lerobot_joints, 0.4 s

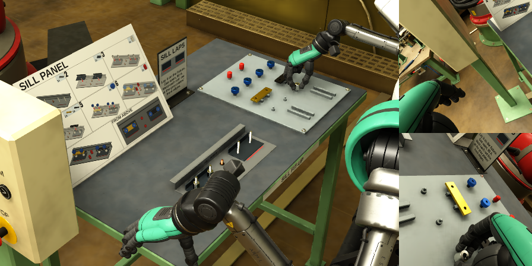R joints 0 57 12 85 79 -62 -39, 457 -500 23, 0 0 -100, 92 39 0, 9, tips 15 34 124, 24 59 126, 6 58 126, -10 40 66, -21 39 60. L joints -4 45 51 123 63 -102 -4, 352 481 229, 0 0 -100, -100 0 0, 96, tips 15 12 123, 21 -106 124, 4 -106 125, -13 -107 122, -28 -104 102. Torso joints 284. Base. Camera -46 1108 1029, 38 -72 -59, -88 -47 1
{"right_j1.pos": -0.5, "right_j2.pos": 57.5, "right_j3.pos": 11.8, "right_j4.pos": 85.1, "right_j5.pos": 79.4, "right_j6.pos": -62.0, "right_j7.pos": -38.6, "right_grip.pos": 10, "right_thumb_x.pos": 15.2, "right_thumb_y.pos": 34.3, "right_thumb_z.pos": 124.5, "right_index_x.pos": 23.8, "right_index_y.pos": 59.4, "right_index_z.pos": 125.9, "right_middle_x.pos": 6.5, "right_middle_y.pos": 58.1, "right_middle_z.pos": 125.7, "right_ring_x.pos": -9.9, "right_ring_y.pos": 40.1, "right_ring_z.pos": 66.1, "right_little_x.pos": -21.4, "right_little_y.pos": 39.1, "right_little_z.pos": 59.6, "left_j1.pos": -3.9, "left_j2.pos": 45.5, "left_j3.pos": 50.8, "left_j4.pos": 122.5, "left_j5.pos": 62.9, "left_j6.pos": -101.9, "left_j7.pos": -4.3, "left_grip.pos": 100, "left_thumb_x.pos": 15.0, "left_thumb_y.pos": 12.0, "left_thumb_z.pos": 123.1, "left_index_x.pos": 21.1, "left_index_y.pos": -105.6, "left_index_z.pos": 124.2, "left_middle_x.pos": 4.0, "left_middle_y.pos": -106.2, "left_middle_z.pos": 125.3, "left_ring_x.pos": -12.6, "left_ring_y.pos": -106.9, "left_ring_z.pos": 121.5, "left_little_x.pos": -28.1, "left_little_y.pos": -104.4, "left_little_z.pos": 102.2, "t1.pos": 284.0, "forward.pos": 0.0, "left.pos": 0.0, "turn_left.pos": 0.0}

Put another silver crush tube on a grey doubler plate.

{"right_j1.pos": -0.4, "right_j2.pos": 57.5, "right_j3.pos": 11.8, "right_j4.pos": 85.1, "right_j5.pos": 79.4, "right_j6.pos": -62.1, "right_j7.pos": -38.6, "right_grip.pos": 0, "right_thumb_x.pos": 16.1, "right_thumb_y.pos": 41.8, "right_thumb_z.pos": 121.8, "right_index_x.pos": 23.0, "right_index_y.pos": 56.2, "right_index_z.pos": 124.3, "right_middle_x.pos": 6.5, "right_middle_y.pos": 54.1, "right_middle_z.pos": 123.8, "right_ring_x.pos": -9.9, "right_ring_y.pos": 40.1, "right_ring_z.pos": 63.1, "right_little_x.pos": -20.4, "right_little_y.pos": 39.1, "right_little_z.pos": 56.6, "left_j1.pos": -3.9, "left_j2.pos": 45.5, "left_j3.pos": 50.8, "left_j4.pos": 122.5, "left_j5.pos": 62.8, "left_j6.pos": -101.9, "left_j7.pos": -4.3, "left_grip.pos": 100, "left_thumb_x.pos": 15.0, "left_thumb_y.pos": 12.0, "left_thumb_z.pos": 123.1, "left_index_x.pos": 21.1, "left_index_y.pos": -105.6, "left_index_z.pos": 124.2, "left_middle_x.pos": 4.0, "left_middle_y.pos": -106.2, "left_middle_z.pos": 125.3, "left_ring_x.pos": -12.6, "left_ring_y.pos": -106.9, "left_ring_z.pos": 121.5, "left_little_x.pos": -28.2, "left_little_y.pos": -104.4, "left_little_z.pos": 102.2, "t1.pos": 284.0, "forward.pos": -0.1, "left.pos": -0.1, "turn_left.pos": 0.0}
